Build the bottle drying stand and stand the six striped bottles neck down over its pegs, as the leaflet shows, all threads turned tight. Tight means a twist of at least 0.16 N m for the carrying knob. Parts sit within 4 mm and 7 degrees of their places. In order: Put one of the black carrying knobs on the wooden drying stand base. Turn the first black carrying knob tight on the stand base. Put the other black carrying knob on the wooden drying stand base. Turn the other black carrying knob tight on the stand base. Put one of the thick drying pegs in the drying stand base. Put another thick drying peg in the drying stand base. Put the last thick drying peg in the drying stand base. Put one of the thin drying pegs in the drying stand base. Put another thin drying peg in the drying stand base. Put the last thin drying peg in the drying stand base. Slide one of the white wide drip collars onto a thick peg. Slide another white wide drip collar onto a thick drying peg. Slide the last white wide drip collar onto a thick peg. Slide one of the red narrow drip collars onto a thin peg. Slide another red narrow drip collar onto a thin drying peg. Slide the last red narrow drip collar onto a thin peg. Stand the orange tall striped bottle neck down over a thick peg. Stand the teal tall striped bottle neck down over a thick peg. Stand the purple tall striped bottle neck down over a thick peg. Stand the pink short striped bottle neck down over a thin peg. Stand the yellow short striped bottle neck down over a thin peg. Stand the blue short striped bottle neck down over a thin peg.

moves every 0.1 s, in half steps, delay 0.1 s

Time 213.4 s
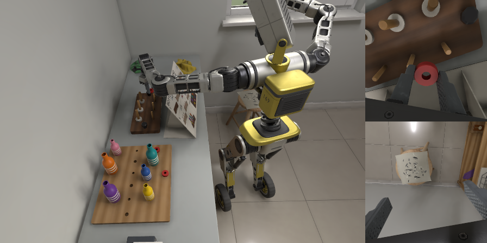C546 R622663586500600500404500472110e678619541 L441712518501600500556500583033e470653450

L501550546501506502500
L499556522
L501548506
L500528500
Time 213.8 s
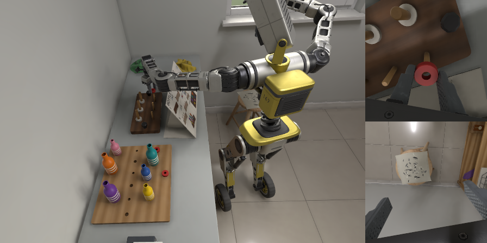C546 R622663586500600500404500472110e678619541 L441723527500600500559500581033e472657463

hold
hold
L499500498500502500500
hold
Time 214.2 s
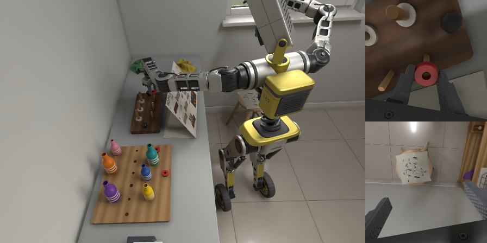C546 R622663586500600500404500472110e678619541 L441724527500600500559500580033e472658463

hold
L502504499
L502510499
L503512501
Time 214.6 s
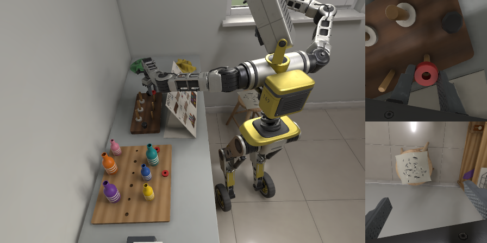C546 R622663586500600500404500472110e678619541 L441725527500600500560500580033e472658463

L501512502
L500510500
L500510500
L500506500
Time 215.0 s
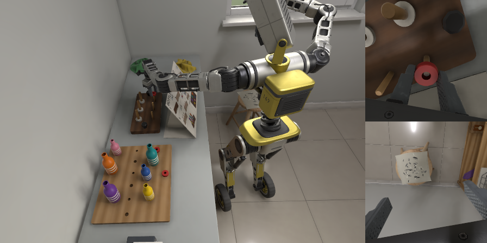C546 R622663586500600500404500472110e678619541 L441728527500600500560500580033e473659463

hold
hold
L500518500
L500536500
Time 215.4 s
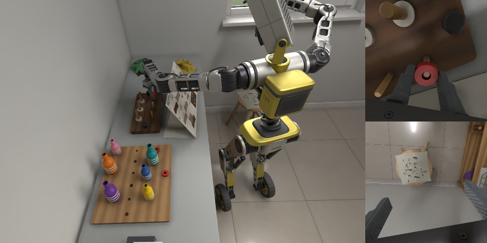C546 R622663586500600500404500472110e678619541 L441728527500600500560500580033e473659463

L502548499
L500550500
L500548500
L501538502500500500516
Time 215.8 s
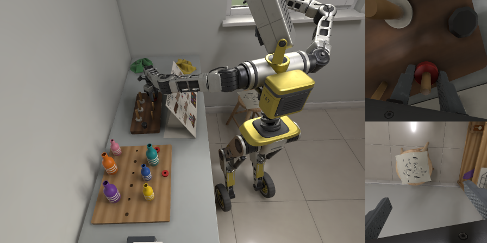C546 R622663586500600500404500472110e678619541 L441740527500600500560500580033e475664466

L500522500
hold
hold
hold
hold
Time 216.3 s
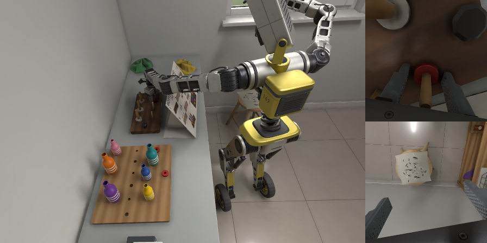C546 R622663586500600500404500472110e678619541 L441743527500600500560500580049e475665467

L500476500
L500448500
L498426501
L498418496
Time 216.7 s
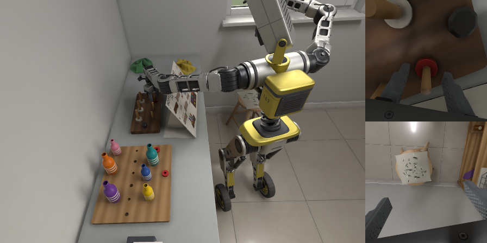C546 R622663586500600500404500472110e678619541 L441733527500600500560500580049e473661464

L496420476500496500500
L492432451499494498500
L486452425499492498500
L483468407500490500500
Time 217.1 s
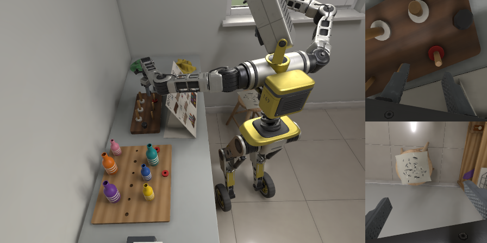C546 R622663586500600500404500472110e678619541 L440718517500600500557500582049e470654452

L484478395500488500500
L487482392501488497500
L493484391499488498500
L500484391500488500500
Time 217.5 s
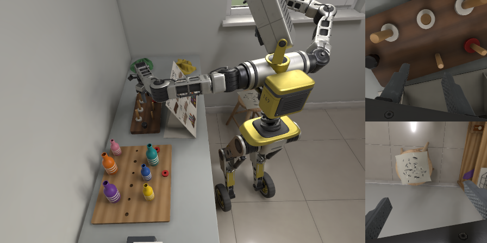C546 R622663586500600500404500472110e678619541 L437714494500600500549500587049e471647431

L507484392500488500500
L511484392499488498500e534460413
L517484394499488498500
L521484394500488500500
